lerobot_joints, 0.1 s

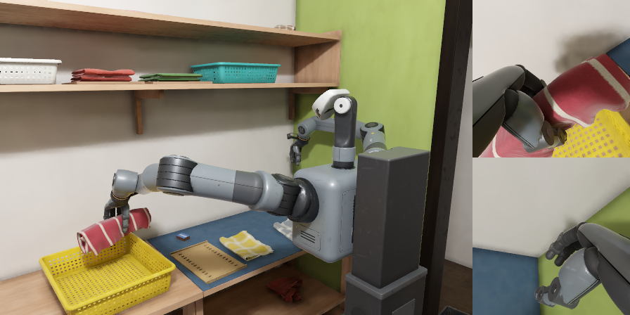R joints 99 77 -97 62 -88 60 -148, 701 -419 275, 0 0 -100, 91 -42 0, 45, tips 17 16 124, 26 78 124, 6 78 125, -15 78 121. L joints 98 99 -114 95 91 -38 27, 604 528 173, -2 0 -100, -99 -16 2, 31, tips 16 -17 123, 25 -65 125, 6 -64 125, -15 -70 121. Torso joints 606. Base. Camera -601 804 663, 82 -53 -20, -55 -84 -2
{"right_j1.pos": 99.2, "right_j2.pos": 77.0, "right_j3.pos": -97.0, "right_j4.pos": 61.6, "right_j5.pos": -88.1, "right_j6.pos": 59.9, "right_j7.pos": -147.9, "right_grip.pos": 47, "right_thumb_x.pos": 16.8, "right_thumb_y.pos": 15.9, "right_thumb_z.pos": 123.9, "right_index_x.pos": 26.3, "right_index_y.pos": 77.6, "right_index_z.pos": 124.4, "right_middle_x.pos": 5.6, "right_middle_y.pos": 77.8, "right_middle_z.pos": 124.6, "right_ring_x.pos": -15.3, "right_ring_y.pos": 77.7, "right_ring_z.pos": 121.0, "left_j1.pos": 98.4, "left_j2.pos": 98.7, "left_j3.pos": -113.7, "left_j4.pos": 94.9, "left_j5.pos": 90.8, "left_j6.pos": -37.7, "left_j7.pos": 27.2, "left_grip.pos": 32, "left_thumb_x.pos": 16.5, "left_thumb_y.pos": -17.0, "left_thumb_z.pos": 123.1, "left_index_x.pos": 25.1, "left_index_y.pos": -64.6, "left_index_z.pos": 125.2, "left_middle_x.pos": 5.6, "left_middle_y.pos": -63.5, "left_middle_z.pos": 124.9, "left_ring_x.pos": -14.6, "left_ring_y.pos": -69.7, "left_ring_z.pos": 120.8, "t1.pos": 606.0, "forward.pos": 0.0, "left.pos": 0.0, "turn_left.pos": 0.0}

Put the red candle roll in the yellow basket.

{"right_j1.pos": 99.2, "right_j2.pos": 77.1, "right_j3.pos": -97.0, "right_j4.pos": 61.7, "right_j5.pos": -88.1, "right_j6.pos": 59.9, "right_j7.pos": -148.0, "right_grip.pos": 47, "right_thumb_x.pos": 16.9, "right_thumb_y.pos": 16.0, "right_thumb_z.pos": 123.9, "right_index_x.pos": 26.9, "right_index_y.pos": 78.5, "right_index_z.pos": 124.6, "right_middle_x.pos": 5.6, "right_middle_y.pos": 78.0, "right_middle_z.pos": 124.6, "right_ring_x.pos": -15.0, "right_ring_y.pos": 77.9, "right_ring_z.pos": 120.5, "left_j1.pos": 96.8, "left_j2.pos": 97.2, "left_j3.pos": -112.8, "left_j4.pos": 90.1, "left_j5.pos": 96.0, "left_j6.pos": -37.2, "left_j7.pos": 20.8, "left_grip.pos": 16, "left_thumb_x.pos": 17.7, "left_thumb_y.pos": -36.0, "left_thumb_z.pos": 119.5, "left_index_x.pos": 24.2, "left_index_y.pos": -52.2, "left_index_z.pos": 121.0, "left_middle_x.pos": 5.6, "left_middle_y.pos": -55.8, "left_middle_z.pos": 121.9, "left_ring_x.pos": -14.7, "left_ring_y.pos": -67.1, "left_ring_z.pos": 120.1, "t1.pos": 606.1, "forward.pos": 0.0, "left.pos": 0.0, "turn_left.pos": 0.0}
